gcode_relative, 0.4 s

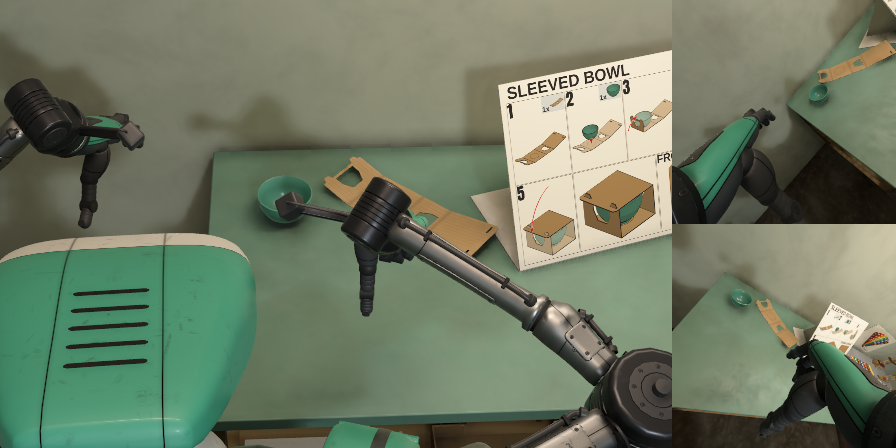R 473 -131 250, 0 0 -100, 100 0 0, 72, tips 15 -12 123, 16 105 124, 6 44 74, -10 40 66, -21 39 60. L 509 237 284, 0 0 -100, -100 0 0, 96, tips 15 36 106, 21 -130 107, 4 -130 108, -13 -131 105, -31 -125 84. Base. Camera -416 -291 1176, 71 17 -68, 24 -97 1

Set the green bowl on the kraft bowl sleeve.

T1 G91 G1 X0.0 Y0.0 Z0.0 A0.0 B0.0 C0.0 S71.7
M100 (base) 12.7 5.2 0.0
